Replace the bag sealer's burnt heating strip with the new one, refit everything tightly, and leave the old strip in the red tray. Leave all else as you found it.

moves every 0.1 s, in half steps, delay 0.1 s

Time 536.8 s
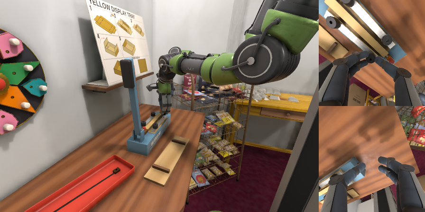C520 R512564464500600500575500566029t500477645i512522647m488522647e598505429 L508568425501600495470505595014t500515645i512485646m488484647e560503339

L501498496
hold
L501498496t500491497i500508497m500509496
hold
R501498498
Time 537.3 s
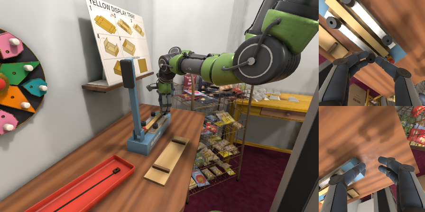C520 R512563464500600500575500566029t500477645i512522647m488522647e598505429 L508568425501600495470505595013t500515645i512485646m488485646e560503339

hold
hold
L503500497
L503502497
L503506497
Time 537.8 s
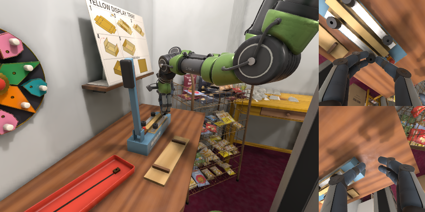C520 R512563464500600500575500566029t500477645i512522647m488522647e598505429 L508568425501600495470505595013t500516645i512485646m488485646e560503339

L503508497
L501508498
L501508498
L501508498
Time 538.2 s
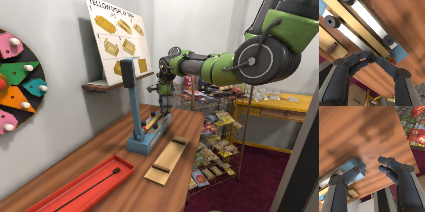C520 R512563464500600500575500566029t500477645i512522647m488522647e598505429 L508570424501600495470506595013t500516645i512485646m488485646e561503339

L501508498
L501506498
hold
hold
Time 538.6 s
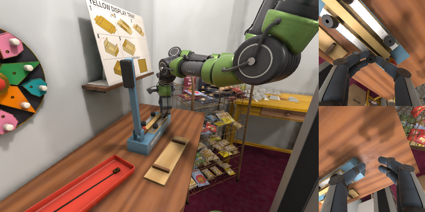C520 R512563464500600500575500566029t500477645i512522647m488522647e598505429 L508571424501600495470505595014t500516645i512485646m488485646e560503339

hold
L501498498500524500500
L503500497500552500500
L503500497499586498500
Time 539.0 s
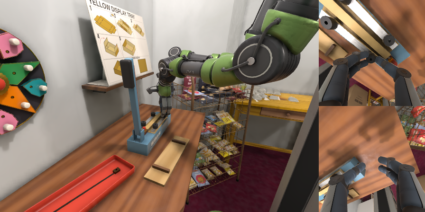C520 R512563464500600500575500566029t500477645i512522647m488522647e598505429 L508571424501600494476506597014t500516645i512485646m488485646e560503339

L503500497499610498500
L503498497499626498500m500507498
L503498497502632499500
L503498495502634499500
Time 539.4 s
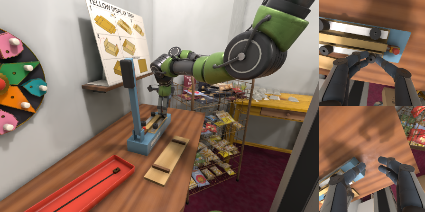C520 R512563464500600500575500566029t500477645i512522647m488522647e598505429 L509572424497600494538507592014t500516645i512485646m488485646e556501342

L503498495501634498500
L503498495499634498500
L503498495499634498500
R501498498 L501498496499636498500
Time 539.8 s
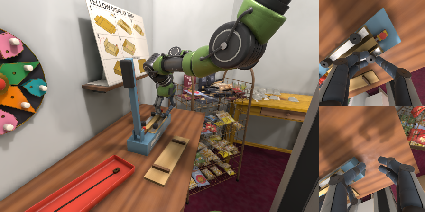C520 R512563464500600500575500566029t500477645i512522647m488522647e598505429 L509572424494600498592506538014t500516645i512485646m488485646e549496351

L500498494498636499500
L500498494498634499500
L500498494498634499500
L499498496498634499500
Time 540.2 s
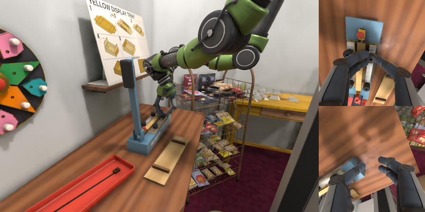C520 R512563464500600500575500566029t500477645i512522647m488522647e598505429 L509572424495600503592506461013t500516645i512485646m488485646e543488361

L499498496498634501500
L499498496498634501500
L499498496499634502500
L499498496499636502500
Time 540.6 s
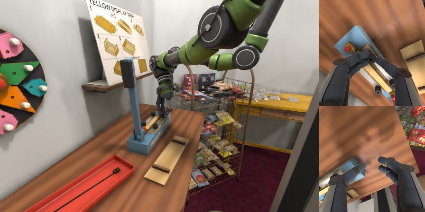C520 R512563464500600500575500566029t500477645i512522647m488522647e598505429 L509572423499600506537506407013t500516645i512485646m488485646e544485367

L498498499499636502500
L498498499499636502500
L498498499499634502500
L500498500501634502500
